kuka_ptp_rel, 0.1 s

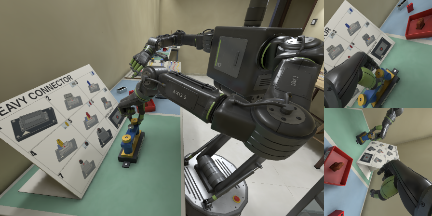R joints 78 82 -81 124 79 -32 -33, 471 -256 175, 58 -5 -81, 32 93 17, 33, tips 15 13 124, 15 80 126, 6 43 74, -10 40 66, -22 39 60. L joints 71 36 -75 100 65 -60 16, 517 56 98, 2 1 -100, -68 74 -1, 13, tips 16 -27 124, 15 -64 125, 7 -45 63, -10 -42 56, -22 -42 51. Torso joints 388. Base. Camera 553 530 427, -26 -82 -51, -96 28 2

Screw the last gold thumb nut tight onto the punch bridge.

R: PTP_REL {A1 0.00, A2 0.02, A3 0.00, A4 0.00, A5 0.05, A6 0.01, A7 -0.05}
R: GRIP(33.4)
L: PTP_REL {A1 0.22, A2 -1.30, A3 0.83, A4 -4.52, A5 8.34, A6 -1.65, A7 -14.56}
L: GRIP(0.2)
